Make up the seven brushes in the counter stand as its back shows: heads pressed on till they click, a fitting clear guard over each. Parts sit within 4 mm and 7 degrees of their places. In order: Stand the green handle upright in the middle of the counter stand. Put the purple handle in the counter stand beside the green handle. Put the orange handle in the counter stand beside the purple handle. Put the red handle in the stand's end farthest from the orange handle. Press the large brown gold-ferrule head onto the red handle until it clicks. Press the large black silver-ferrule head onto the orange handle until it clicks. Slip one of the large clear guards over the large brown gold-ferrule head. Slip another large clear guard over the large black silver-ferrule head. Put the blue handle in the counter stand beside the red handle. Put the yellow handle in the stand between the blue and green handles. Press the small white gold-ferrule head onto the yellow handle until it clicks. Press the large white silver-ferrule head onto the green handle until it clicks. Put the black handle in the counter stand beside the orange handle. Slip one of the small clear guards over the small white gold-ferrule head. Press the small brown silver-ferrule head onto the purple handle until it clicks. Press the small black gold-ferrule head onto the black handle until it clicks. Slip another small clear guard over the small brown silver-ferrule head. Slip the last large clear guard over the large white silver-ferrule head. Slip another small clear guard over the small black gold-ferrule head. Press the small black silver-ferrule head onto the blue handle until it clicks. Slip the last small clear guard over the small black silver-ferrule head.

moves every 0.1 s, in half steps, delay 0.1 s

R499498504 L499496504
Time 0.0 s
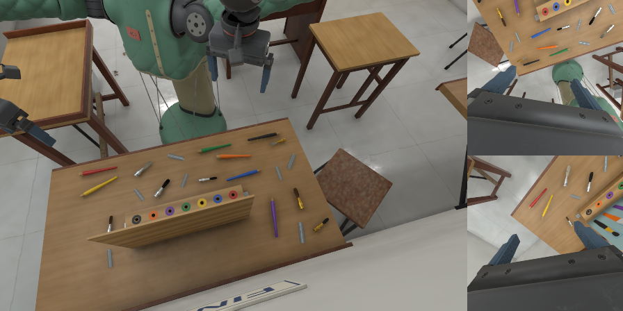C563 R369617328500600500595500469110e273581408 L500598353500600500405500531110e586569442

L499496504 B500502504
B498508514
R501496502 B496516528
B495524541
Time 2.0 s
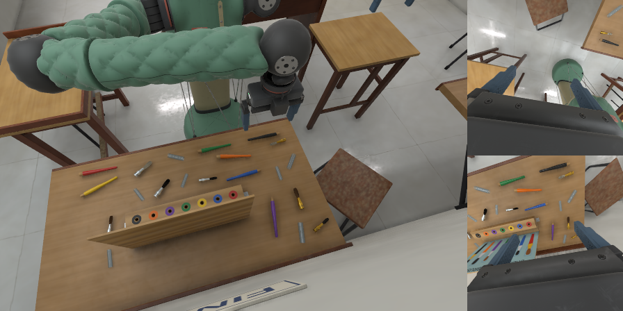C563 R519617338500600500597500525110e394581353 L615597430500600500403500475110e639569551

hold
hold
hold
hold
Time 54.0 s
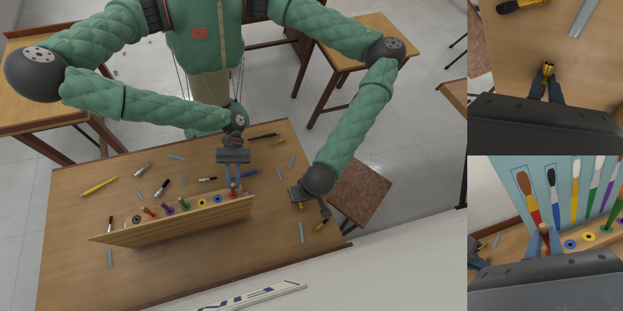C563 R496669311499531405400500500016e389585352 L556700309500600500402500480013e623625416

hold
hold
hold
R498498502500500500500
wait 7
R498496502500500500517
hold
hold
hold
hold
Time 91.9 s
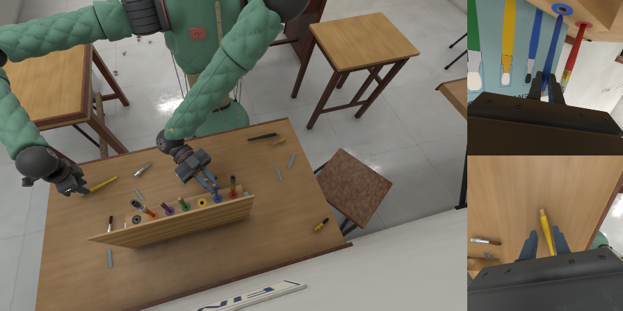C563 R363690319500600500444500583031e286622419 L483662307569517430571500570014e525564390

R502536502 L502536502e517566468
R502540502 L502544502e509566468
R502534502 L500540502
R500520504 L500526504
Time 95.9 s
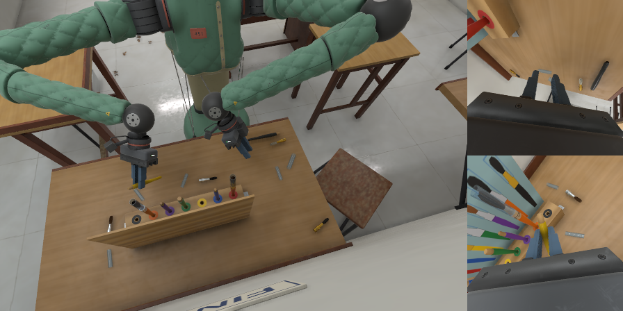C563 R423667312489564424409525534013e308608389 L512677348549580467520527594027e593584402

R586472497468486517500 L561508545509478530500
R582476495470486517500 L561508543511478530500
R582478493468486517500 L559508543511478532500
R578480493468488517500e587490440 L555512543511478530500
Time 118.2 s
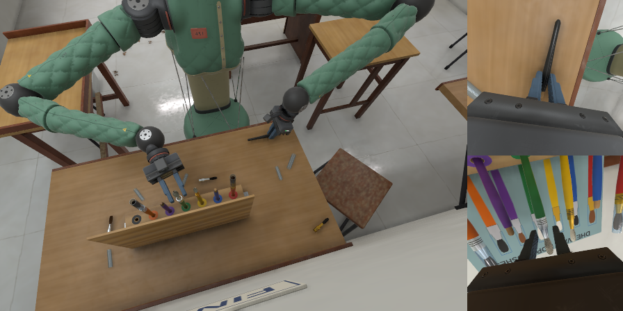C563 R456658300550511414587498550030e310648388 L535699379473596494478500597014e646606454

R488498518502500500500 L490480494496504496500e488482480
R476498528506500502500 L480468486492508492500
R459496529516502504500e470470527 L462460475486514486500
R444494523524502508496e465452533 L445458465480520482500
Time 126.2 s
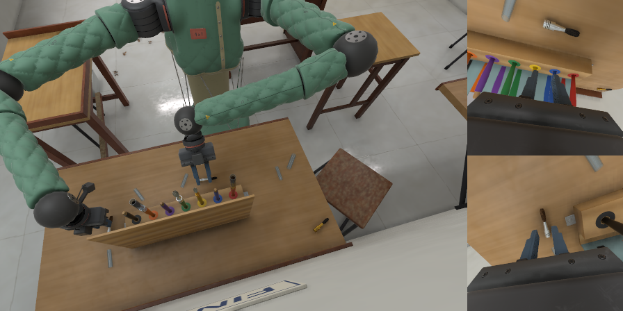C563 R388689286500600500599500514026e309628386 L474678320516578439597500525029e579602389

L611506528530500507500
L609506528528500506500
L609506528528500508500e579514553
L606508526530500507500
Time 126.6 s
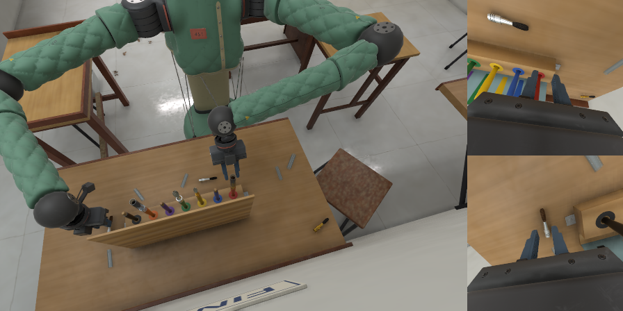C563 R388689286500600500599500514026e309628386 L498680325511590457597500524029e602604401

L610510526530500507500
L611512528530500507500
L609514528532500507500e557526549
L601518528532502507500e545524541
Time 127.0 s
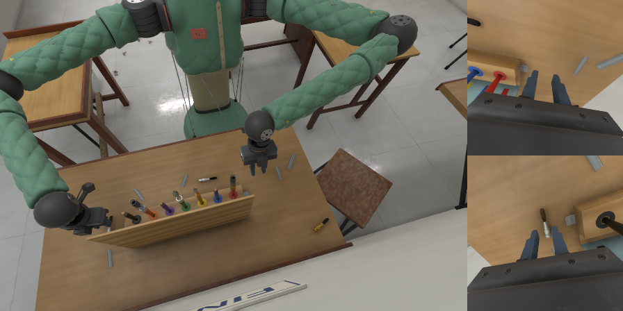C563 R388689286500600500599500514026e309628386 L521682331506597478597500524029e619607414

L595524528532502507500e539530535
L572524523524500506500e524530522
L546522515516500504500e510524508
L522514508508500502500
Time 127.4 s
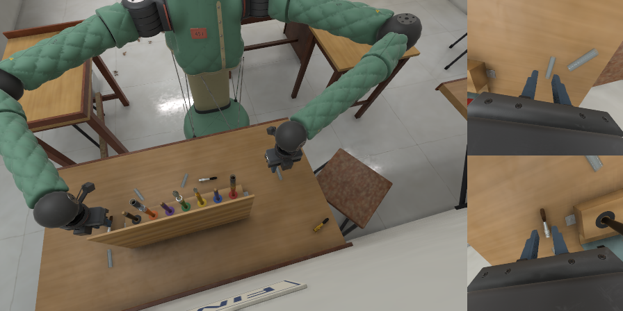C563 R388689286500600500599500514026e309628386 L539688336500600499597500523029e629613424

hold
L502498502
hold
hold
hold
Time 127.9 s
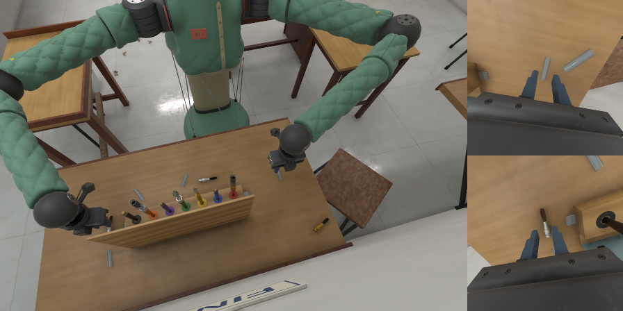C563 R388689286500600500599500514026e309628386 L540689336500600500597500523029e629613425

L500498502
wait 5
L500498502
hold
hold
hold
L502500502
L502506502
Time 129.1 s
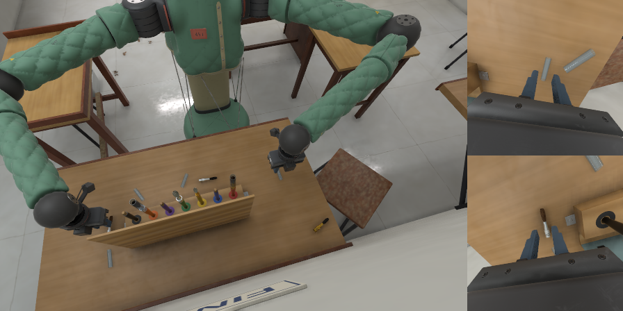C563 R388689286500600500599500514026e309628386 L540689336500600500597500523029e629613424

L502522502
L502536502500498500500
L500540502
L500534502
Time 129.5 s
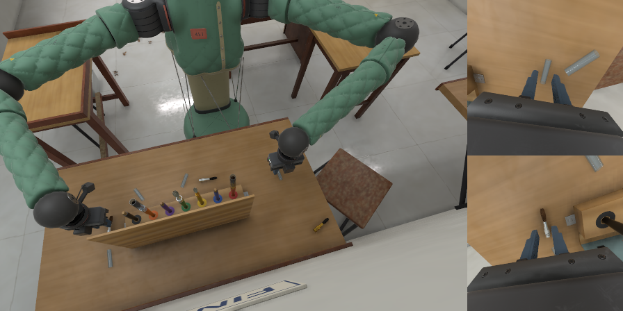C563 R388689286500600500599500514026e309628386 L540694336500600500597500524029e629616424

L500522502e492512488
L502508502
hold
hold
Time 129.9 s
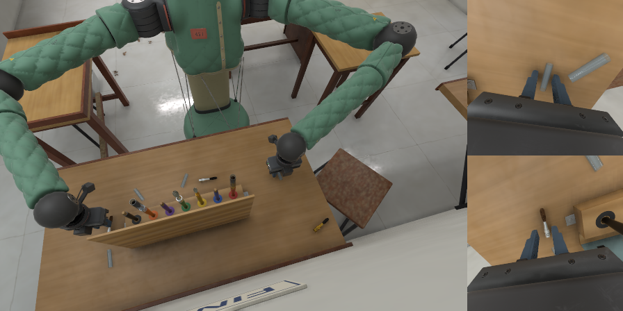C563 R388689286500600500599500514026e309628386 L540700336500600500597500524029e629618423

L502498502500500500483
hold
hold
hold
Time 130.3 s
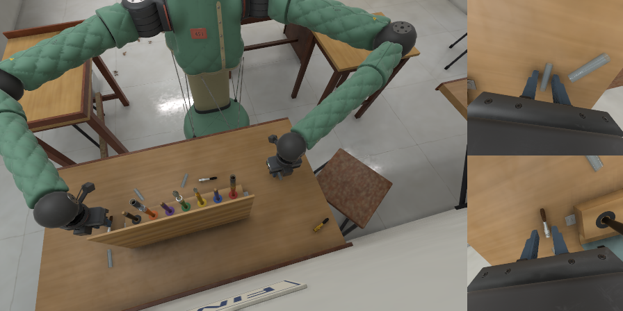C563 R388689286500600500599500514026e309628386 L540700336500600500597500524016e629618423

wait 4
L500496504
L498490502498500500500
L494476500494498498500
L486462496490498494500
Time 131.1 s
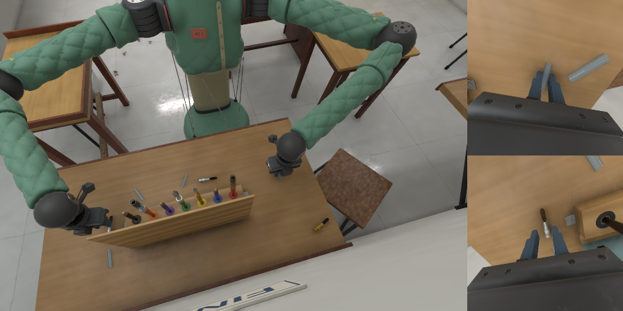C563 R388689286500600500599500514026e309628386 L540699336500600500597500524013e629618423

L470452493482496488500
L456446489474496484500
L450444485468494483500e463458467
L446448485468494485500e457460463
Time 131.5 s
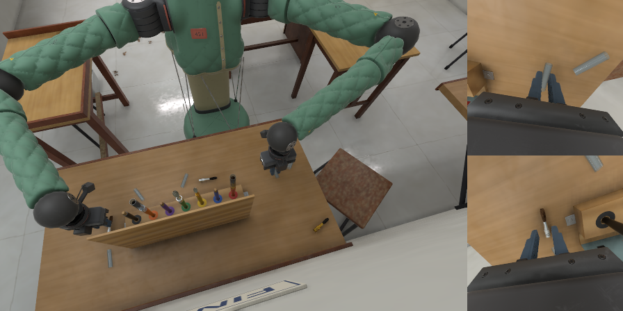C563 R388689286500600500599500514026e309628386 L533689334509598484596495527013e624609419

L442446485466494485500e451464459
L440446485466494483500e445466455
L438448485468494485500e437466451
L436448485468494485500
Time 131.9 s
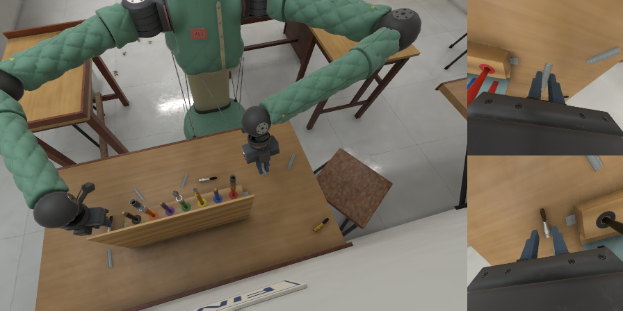C563 R388689286500600500599500514026e309628386 L522679330520591464594492533013e617602414

L438450485466494485500
L436450483466496485500
L434450483466496487500
L436450483466496487500
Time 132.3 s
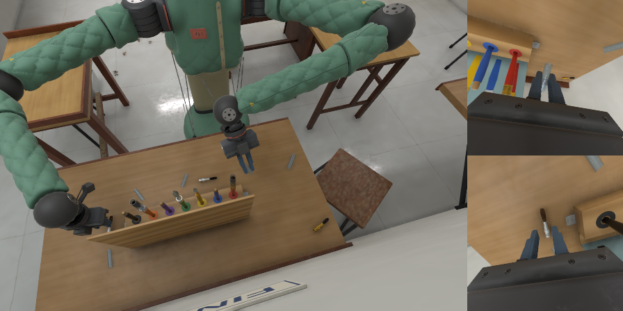C563 R388689286500600500599500514026e309628386 L508669326532577445592490539013e603594404

L436450481464496485500e409472454
L438452479466496487500e409474458
L438452477466496487500
L440452475464496487500
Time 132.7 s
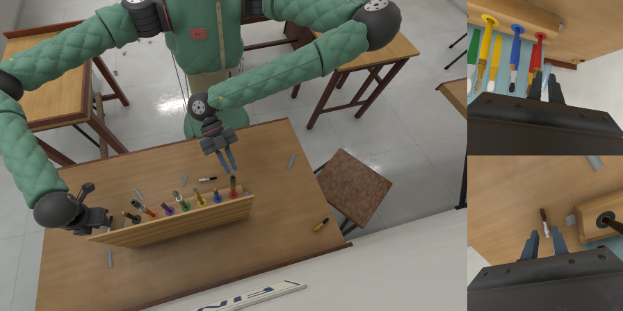C563 R388689286500600500599500514026e309628386 L494659322541557429589491544013e586587396

L444452473464498487500
L445454471466498487500
L449454469466498487500
L451456467464498487500
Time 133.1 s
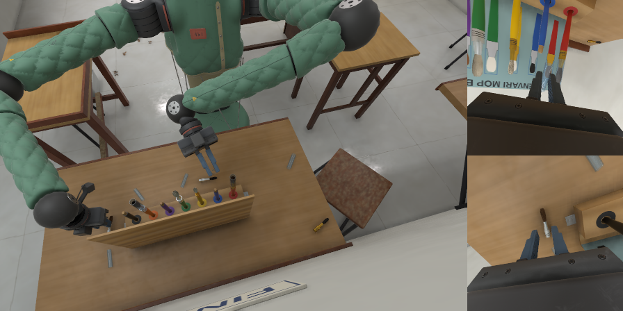C563 R388689286500600500599500514026e309628386 L481650315547533418588494548013e568582390

L457458465466500489500
L463462463468500491500e424496483
L477472466476500492500
L488484474484500494500
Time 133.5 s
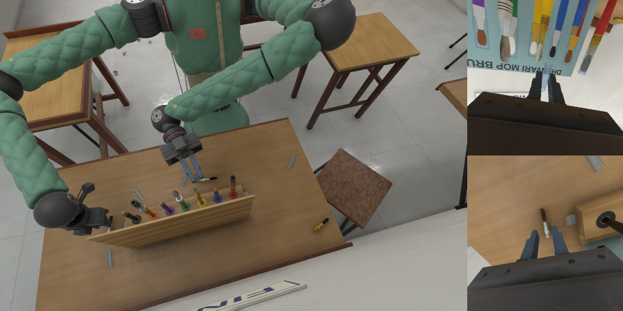C563 R388689286500600500599500514026e309628386 L471642307550508414587499550013e552579387

L498494486
L502498494
hold
hold
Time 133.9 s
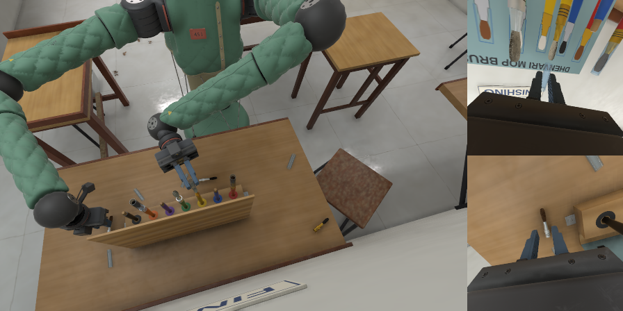C563 R388689286500600500599500514026e309628386 L470640303550500413587500550013e548579386

hold
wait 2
R502498502 L502502504
R502504502 L502506504
R502522502 L502514502
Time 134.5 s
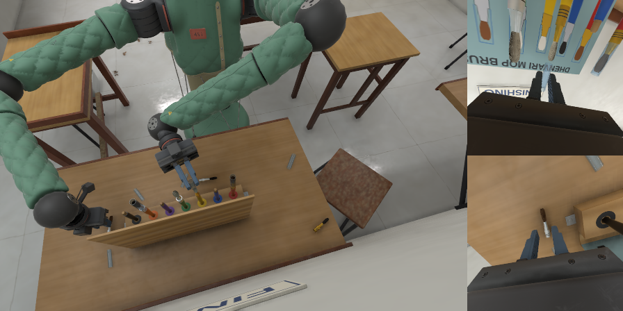C563 R388689286500600500599500514026e309628386 L470640303550501413587500550013e548579386

R500536502 L502524502
R500540502 L502536502
R502534502 L502542504
R502520502 L502542504
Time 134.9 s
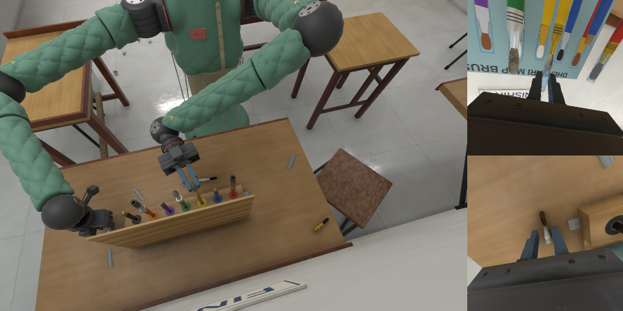C563 R388698286500600500599500514026e310631385 L470647303550501413587500550013e547584384

R500506504 L502534502
R500498504 L502522502
L500510504
R502496502
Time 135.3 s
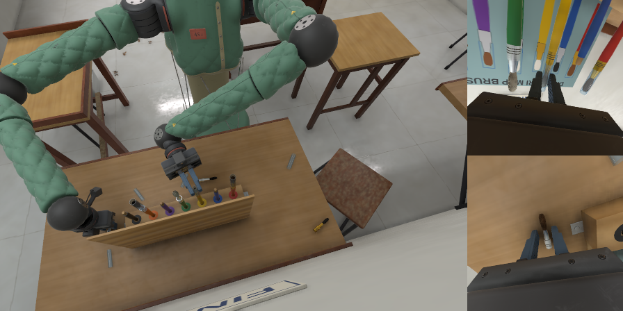C563 R388700286500600500599500514026e310632385 L470654303550500413587500550013e546588382

L500500502500500500500
R502498502500500500474 L502500502
hold
hold
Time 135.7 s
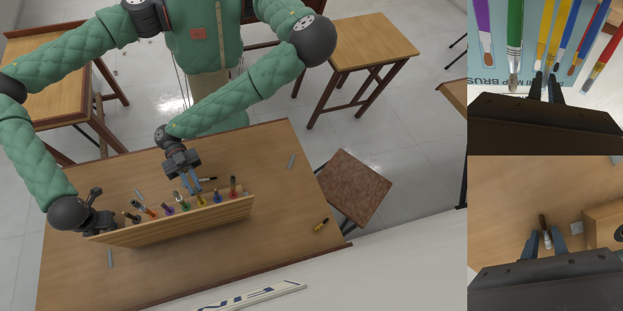C563 R388700286500600500599500514023e310632385 L470654303550500413587500550013e546588382

hold
hold
hold
L502496502500500500500
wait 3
L500496504500500500516
